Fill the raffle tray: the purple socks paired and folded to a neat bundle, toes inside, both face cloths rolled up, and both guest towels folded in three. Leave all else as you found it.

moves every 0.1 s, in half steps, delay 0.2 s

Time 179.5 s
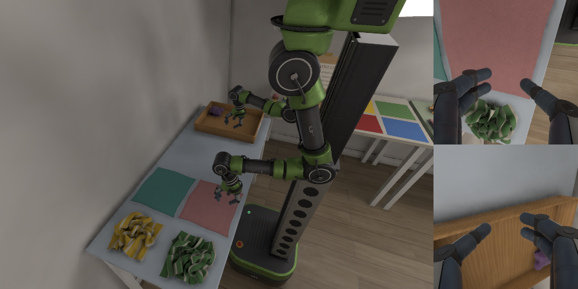C541 R522703527464592516414461534040t500471646i512528646m488528646e599642477 L507709389480598508590522463039t500529646i512472646m488472647e585635374

R496506374494500497500 L495524491497500494500
R497508371494500497500 L497520488497500494500
R499510369493500495500 L498518486497500494500
R503512369493500493500 L498516484
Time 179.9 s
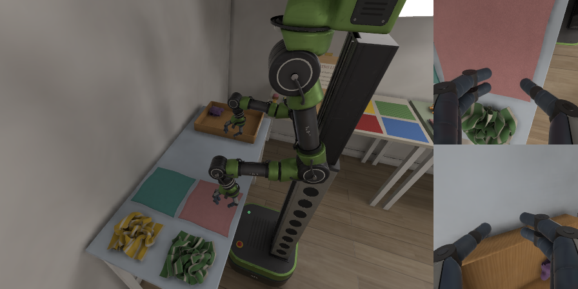C541 R521704506467594514413465535040t500471646i512528646m488528646e607641479 L505713388483598506591518463039t500529646i512472646m488472647e582636376

R505514367491500491500 L498516482497500494500
R505516365491500489500 L498514480
R505518365490500485500 L498514478497500494500
R505520365492498483500 L498514478497500494500
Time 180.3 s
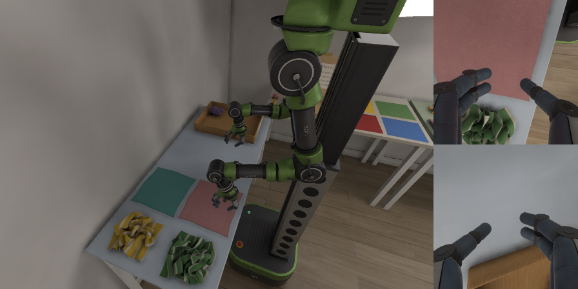C541 R522706483472595511412470536040t500471646i512528646m488528646e608641486 L505716385486599505592515463039t500529646i512472646m488472647e580637378

R507520366492498481500 L498512478497500494500
R507522368492498483500 L497512476497500494500
R506524373492498485500 L499512478
R506526379492498487500 L499512478497500494500
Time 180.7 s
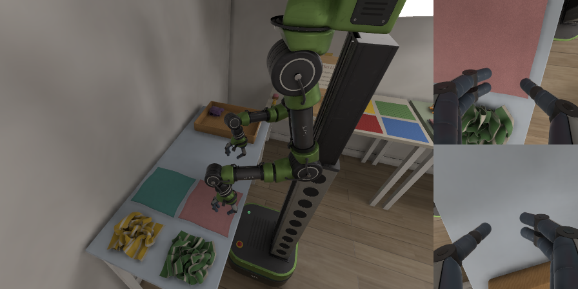C541 R523710460482598508409480537040t500471646i512528646m488528646e598643489 L505718381489599504592511463039t500529646i512472646m488472647e577638381

R505526385492500487500 L502512480497500494500
R502526391492500487500 L500512482497500494500
R498528398493500489500 L500514482497500494500
R497530406493500489500 L500514484497500494500
